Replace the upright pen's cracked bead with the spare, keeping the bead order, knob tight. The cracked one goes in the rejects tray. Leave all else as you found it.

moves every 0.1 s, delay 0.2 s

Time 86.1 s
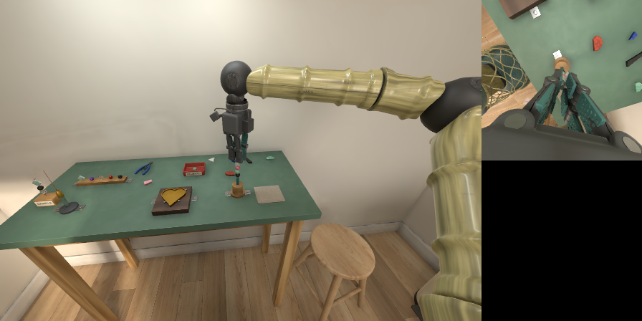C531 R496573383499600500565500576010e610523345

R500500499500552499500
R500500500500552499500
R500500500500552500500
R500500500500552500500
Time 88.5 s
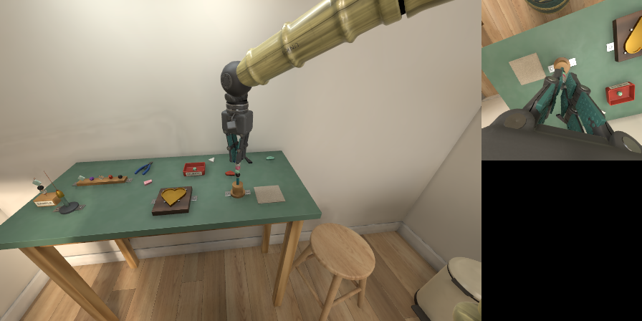C531 R495573383499600500423500563010e574467306

R501500500501551499500
R500499500501552499500e467488481
R500499500500549499500e484495491
R501500500500530500500
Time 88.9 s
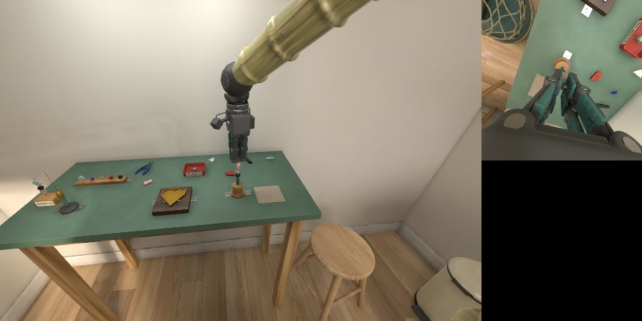C531 R496573383500600500489500599010e558460297

R501500500
hold
R500500500500500499500
hold
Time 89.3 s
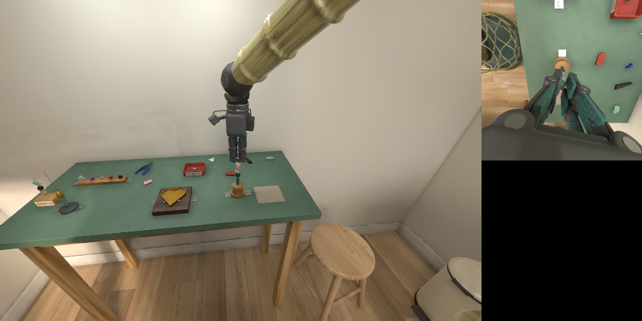C531 R496573383500600500516500599010e556460295

hold
R500500500500500500512
hold
hold
hold
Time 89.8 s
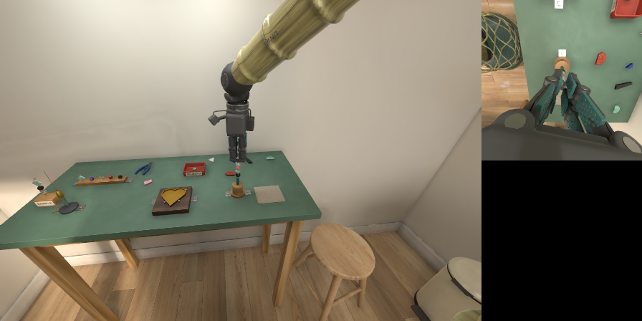C531 R496573383500600500517500599021e556460296

R499500499500496500500
R499500499500477500500
R500500500500458500500
R501500501500449500500
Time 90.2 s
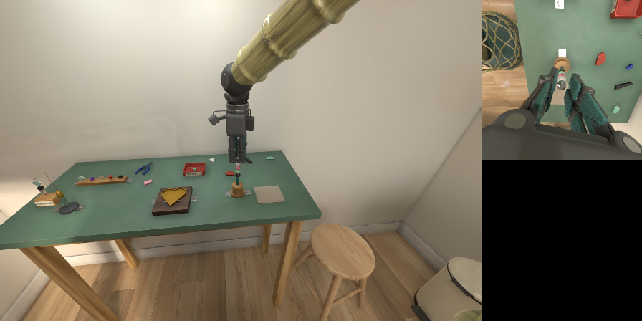C531 R495573383500600500510500600022e560461297

R500500500500447500500
R499499500500447500500
R499500500500448500500
R500501500499447500500
